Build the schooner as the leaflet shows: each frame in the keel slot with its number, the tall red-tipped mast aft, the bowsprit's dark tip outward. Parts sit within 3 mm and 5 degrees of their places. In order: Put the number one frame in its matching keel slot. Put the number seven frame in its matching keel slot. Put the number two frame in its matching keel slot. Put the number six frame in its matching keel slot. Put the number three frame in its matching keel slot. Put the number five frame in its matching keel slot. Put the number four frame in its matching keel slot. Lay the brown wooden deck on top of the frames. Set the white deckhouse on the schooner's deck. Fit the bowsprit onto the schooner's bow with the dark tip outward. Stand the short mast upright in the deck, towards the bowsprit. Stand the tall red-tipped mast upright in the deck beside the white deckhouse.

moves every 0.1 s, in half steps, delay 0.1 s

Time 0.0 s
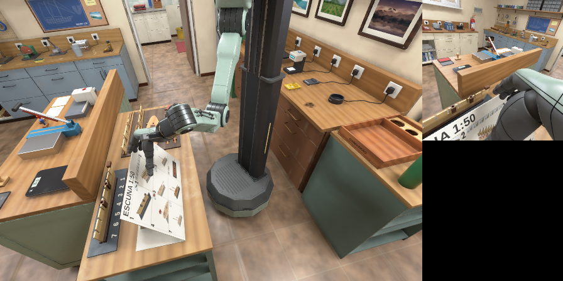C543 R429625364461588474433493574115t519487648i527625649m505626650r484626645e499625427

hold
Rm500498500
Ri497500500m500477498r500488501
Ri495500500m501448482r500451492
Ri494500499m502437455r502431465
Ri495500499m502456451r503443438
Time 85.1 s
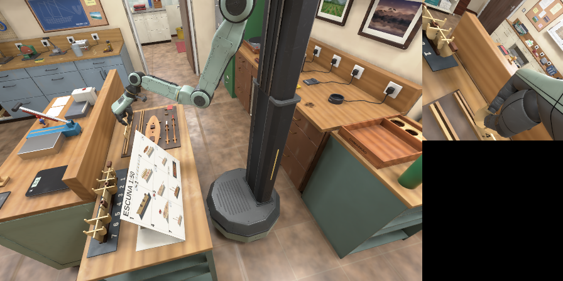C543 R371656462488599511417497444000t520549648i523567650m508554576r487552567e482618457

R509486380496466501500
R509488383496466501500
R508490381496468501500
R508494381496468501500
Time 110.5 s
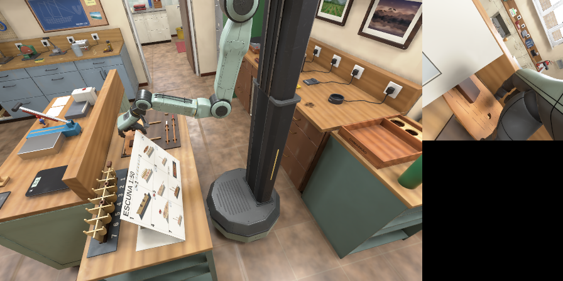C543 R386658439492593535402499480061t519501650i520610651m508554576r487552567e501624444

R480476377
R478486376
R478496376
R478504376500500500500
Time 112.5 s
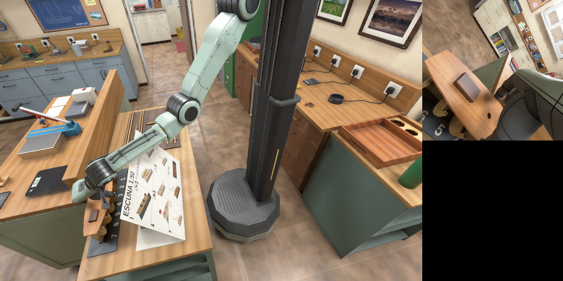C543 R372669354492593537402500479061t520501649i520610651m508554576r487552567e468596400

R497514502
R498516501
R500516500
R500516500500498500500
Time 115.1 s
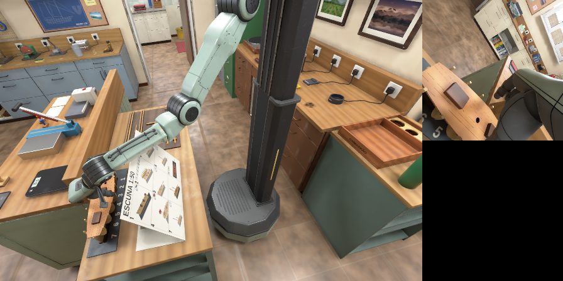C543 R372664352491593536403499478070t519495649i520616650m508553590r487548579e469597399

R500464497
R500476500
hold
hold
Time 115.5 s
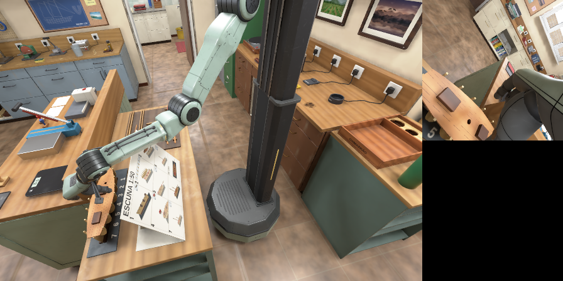C543 R373657351491593536403500478070t519495649i520616650m508553590r487548580e469597400

hold
hold
R501498514500504500500t500502500i500498500
R505498534500510500500t500506500i500494500
R511498557502514499500t500509500i500491500
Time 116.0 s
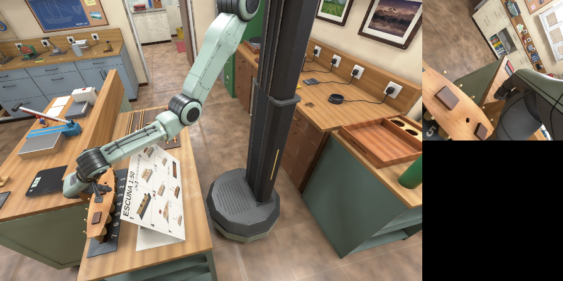C543 R373657353492593537402500480068t519497649i520615650m508553590r487548580e470598400

R512498576502518499500t500510500i500490500
R514496598502524499500t500510500i500491500
R517494612503528500500t500502500i500498500m500500499r500500499
R519494618503530500500t500498500m499500500r499500500
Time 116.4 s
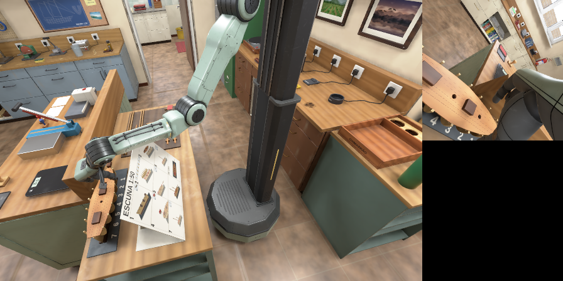C543 R376656372498593538400500495049t520509649i520603650m508553590r487548580e473605408

R521496620502530499500t500500499i500499500r500500501
R519496621502530499500t500503500i500497500r500500501
R519494624503530498500t500504500
R519496624503532498500t500504500i500497500m501500499r500500499
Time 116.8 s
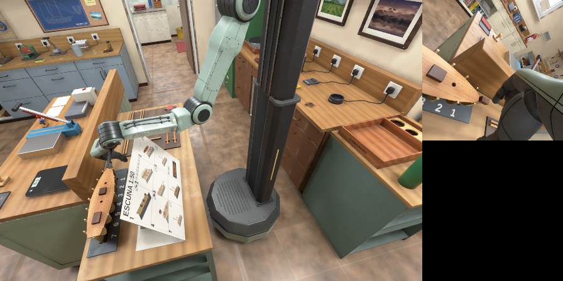C543 R381655398507593537402500517048t520510649i520602650m507553590r486548580e479612420

R518496622503532498500t500501500i500500499m501500500
R519498621503530498500t500502500i500499500
R520500623502530499500t499500500i500501500
R520502623503530500500r500500501
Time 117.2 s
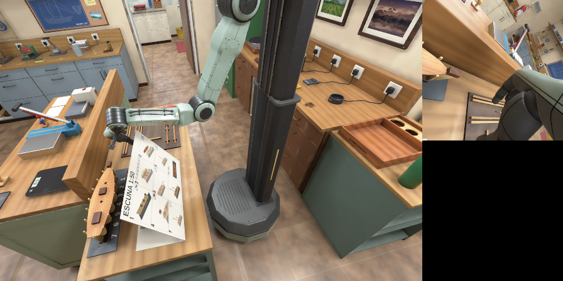C543 R385654425516592535408501540045t520512649i520600650m508553589r486548579e482616429

R519504621504530499500t500499500
R519504621503530498500
R518506622502530499500
R519508624502530499500
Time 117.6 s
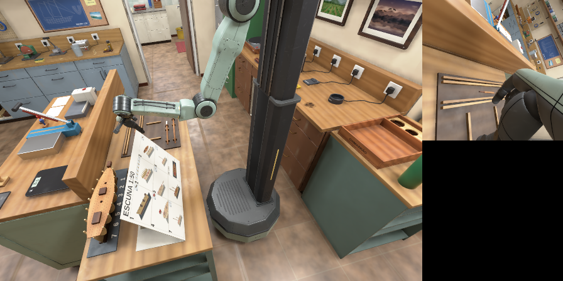C543 R390655451524592531420501559046t519512649i520601650m508553589r486548580e484619438

R520510623503530498500
R521512620504530499500
R519512621503530500500
R520514623503530500500
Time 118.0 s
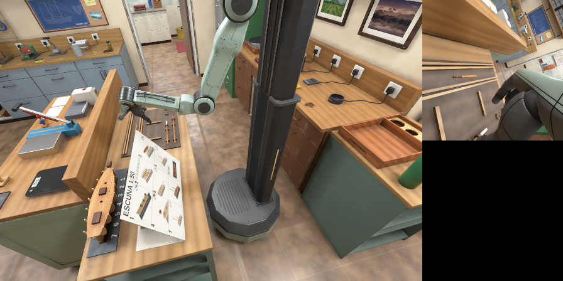C543 R395658478532592525435501576046t519512649i520601650m508553589r486548580e484619445

R519514621502530499500
R519516621502528499500
R518518622503528500500
R518518622504530499500
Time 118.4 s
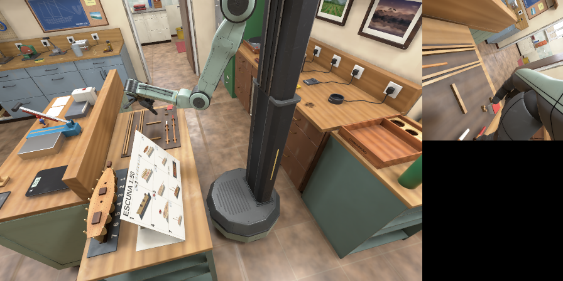C543 R399661504537591517454502589046t519512649i520601650m508553589r486548580e480617454

R520518623504530499500
R520518623503528500500
R519518621503528500500
R518522609503526500500
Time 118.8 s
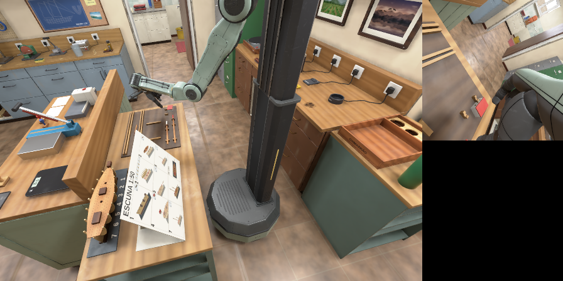C543 R404665531541591509476501597046t519512649i520601650m508553589r486548580e473612465

R517532595503522500500
R515546566503514500500
R512554539501508502500
R508550517501504502500
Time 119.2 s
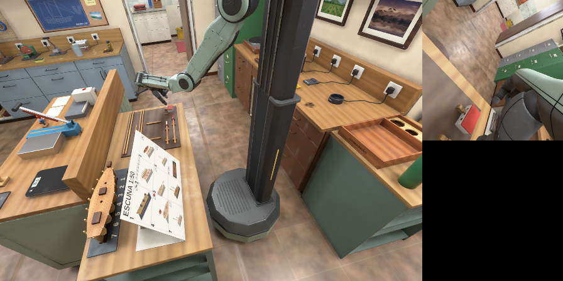C543 R408674549543590504490501600046t519512649i520601650m508553589r486548580e466605477

R502534506
R500518500
hold
hold
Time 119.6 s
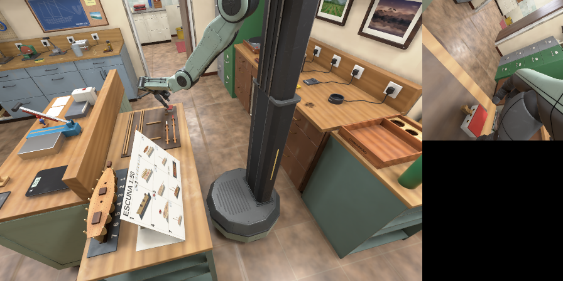C543 R408680550542591503492500600046t519512649i520601650m508553589r486548580e464602479

hold
R504514499
R507530500
R507536500
R506534501
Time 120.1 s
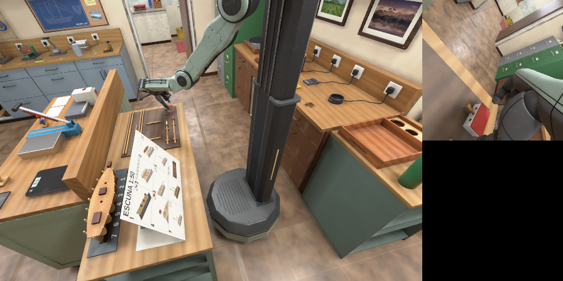C543 R409683550542591504491500600046t519512649i520601650m508553589r486548580e464602479

R506532501
R507526500
R504514499
R500504500
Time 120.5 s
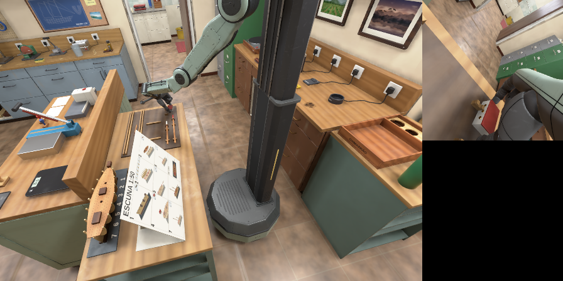C543 R411690550542591503491500600046t519512649i520601650m508553589r486548580e462600481

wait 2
Rt500502500i500499500
Rt500505500i500495500
Rt500505500
Rt500505500i500495500
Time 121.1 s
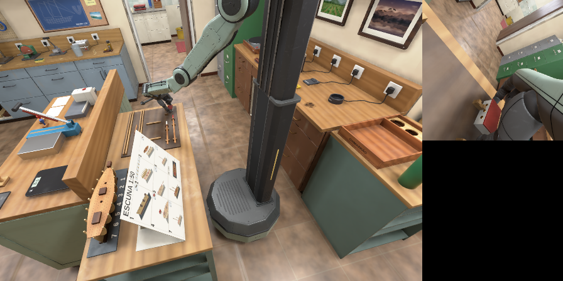C543 R411691550542591504491500600043t519513649i520599650m508553589r486548580e461600481

Rt500504500i500495500
Rt500504500i500495500
Rt500504500i500495500
Rt500504500i500495500
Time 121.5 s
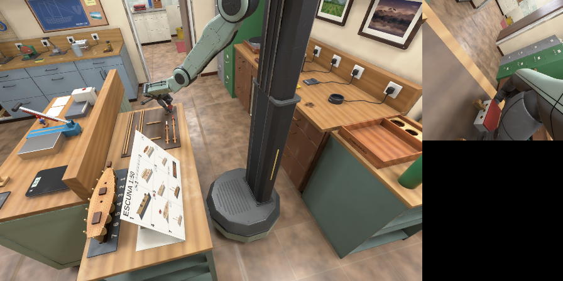C543 R411691550542591504491500600034t519519649i520592650m508553589r486548580e461600481

Rt500499500i500499500
Rt500505499i500494499m500500499r500500499
Rt501511498i501489498m500499496r500500496
Rt501516497i502485497
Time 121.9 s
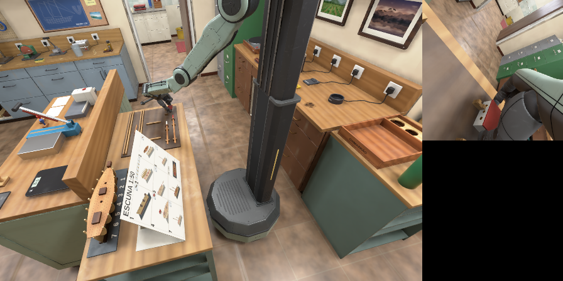C543 R411691550542591504491500600031t519521649i520589650m508553589r486548580e461600481

R500498500m500500496r500500496
R500488500t501515498i502484497m500500496r500500497
R500474500m500500496r500500497
R500460500m500500496r500501497
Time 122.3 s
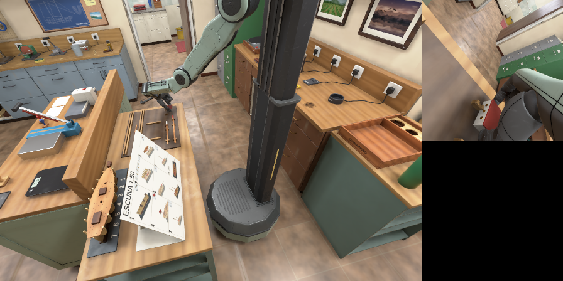C543 R410689550542591504491500600029t519522648i520589650m508552583r486549574e462600481

R502452499
R502456499m500500496r500501497
R501468502
R501484502m500501497r500501497
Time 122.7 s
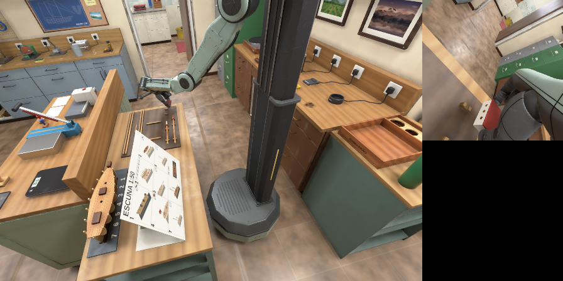C543 R411679550542591504491500600029t519522648i520589650m508552578r486550571e467605478

R500496500
hold
Rm500501499r500501499
R500500497
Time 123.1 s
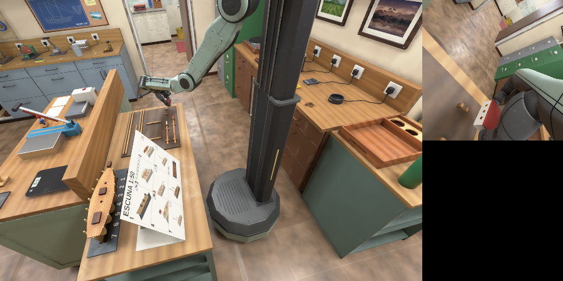C543 R411678550542591504491500600030t519522648i520589650m508553576r486551568e467605478

R496496485499494498500
R490492467499486498500
R483488445496476498500
R479482426493468498500
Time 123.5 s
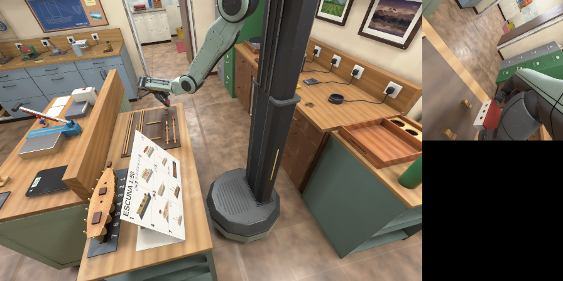C543 R409677546542590506484501599030t519522648i520589650m508554575r486551568e469607476

R474478407492460496500
R471476392492454496500
R467474384489450496500
R466474383489450496500
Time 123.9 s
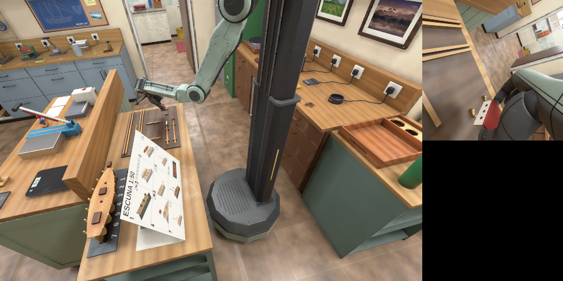C543 R403672524541590515454507588030t519522648i520589650m508554575r486551568e477615465

R466474383489450496500
R466474383490448493500
R467474384490448493500
R466474383489450496500
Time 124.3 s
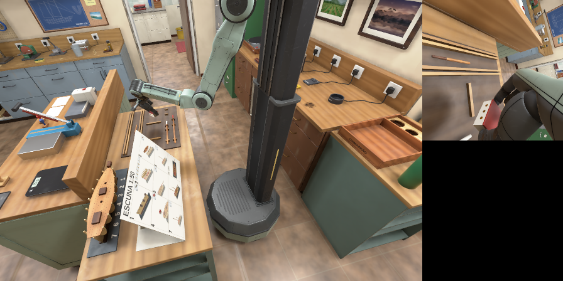C543 R396666499538589524424515563030t519522648i520589650m508554575r486551568e483619456

R466472383488450497500
R466472383488450494500
R467474384488450494500
R467474384488450494500
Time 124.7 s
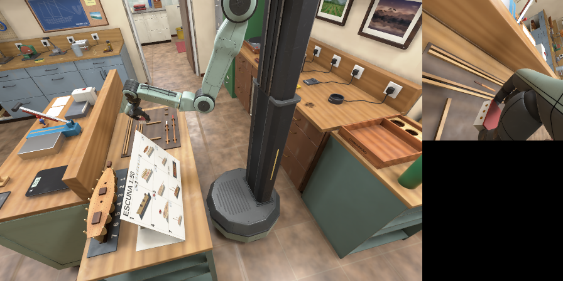C543 R389660474530590531407522529030t519522648i520589650m508554575r486551568e484619450

R467472384488450494500
R465472384488450497500
R466472385488450497500
R467472384488448494500
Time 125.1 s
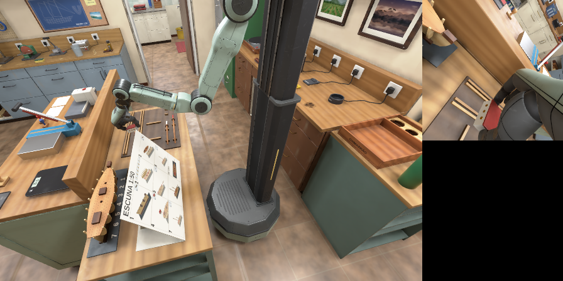C543 R381654448521592534404526490030t519522648i520589650m508554575r486551568e480618445

R467472384488448494500
R467474384489450496500
R472478383489450498500
R475482381487448500500
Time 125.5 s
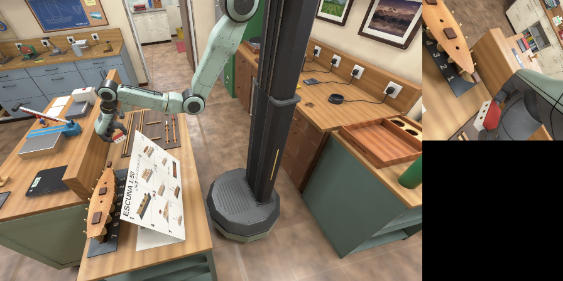C543 R375649423511593534416527452030t519522648i520589650m508554575r486551568e472613439

R482488381488448501500
R487492380488448504500
R492500380488448507500
R498508381489450508500
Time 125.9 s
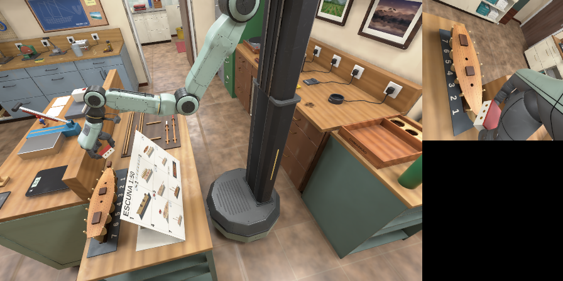C543 R371646397497596529442522422030t519522648i520589650m508554575r486551568e466608432

R505514381490450513500
R512520383488450514500
R517526384488450517500
R519528385486452518500
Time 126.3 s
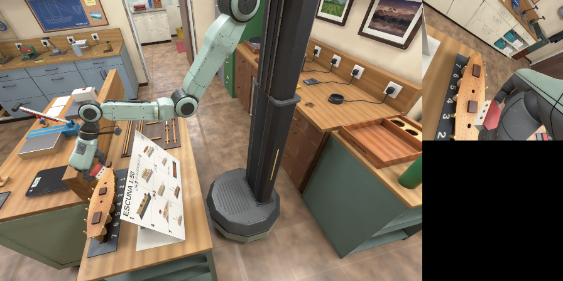C543 R372650370479596518474512404030t519522648i520589650m508554575r486551568e465606425

R520532387488454517500
R517530394488454517500
R515530408489460516500
R512528426490470513500
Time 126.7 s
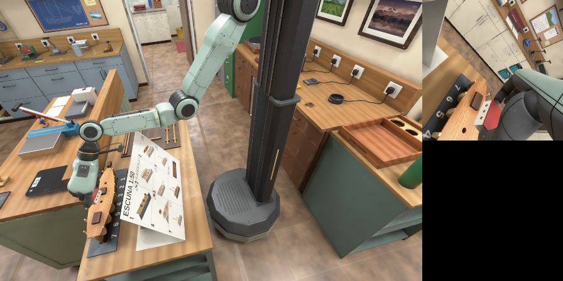C543 R376656346463593500508503400030t519522648i520589650m508554575r486551568e465604418

R508532451493480508500
R504534472495486504500
R500534487
R499530496498498501500
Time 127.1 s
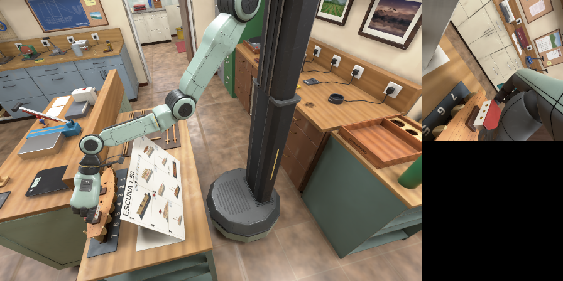C543 R377664336459591491522500402030t519522648i520589650m508554575r486551568e463600413

R500516500
hold
R500500500
hold
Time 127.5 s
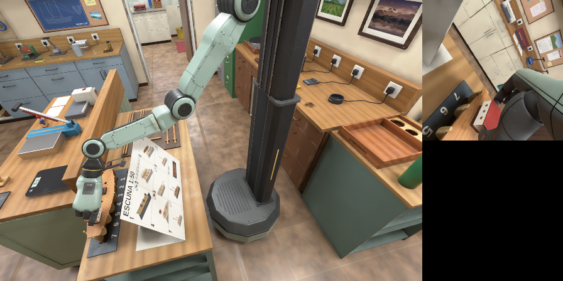C543 R377667335459591490522500402030t519522648i520589650m508554575r486551568e463600413

hold
R497504500
R494508499
R497510500t500515498
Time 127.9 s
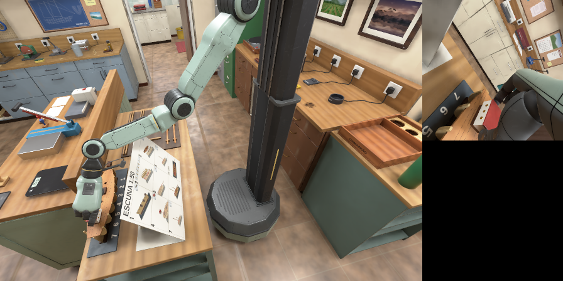C543 R377667335459590490522500402030t519522648i520589650m508554575r486551568e462599413

R500514500
R500516500
R500512500
R500506500
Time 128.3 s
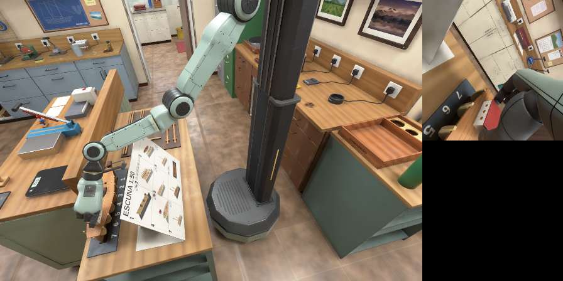C543 R376670335459591490522500402030t519522649i520589650m508554575r486551568e461598412

hold
hold
Rt501512498i502488498
Rt500504500i500496500
Rt500499500i500501500
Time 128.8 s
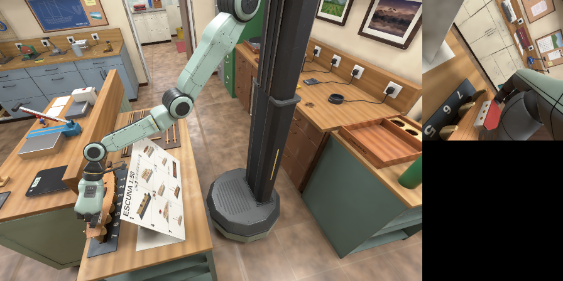C543 R376671335459591490522500402031t519522649i520589650m508554575r486551568e461598412

hold
Rt500499500
Ri500501500
Rt500497500i500503500
Rt500496500i500505500
Ri500503500m500499502r500499502
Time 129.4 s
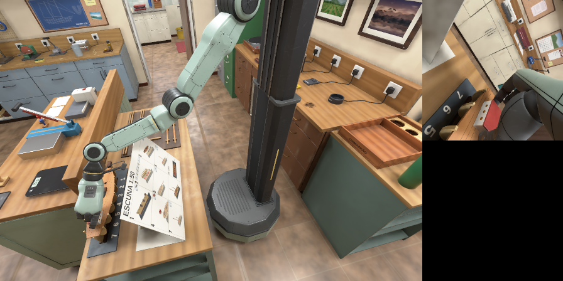C543 R376671335459591490522500402035t519519649i520592650m508554575r486551568e461598412

Rt501499500m500499507r500498506
R500498500r500499506
R504488502i500501500m500500507r500499507
R508476501m500500507r500499506
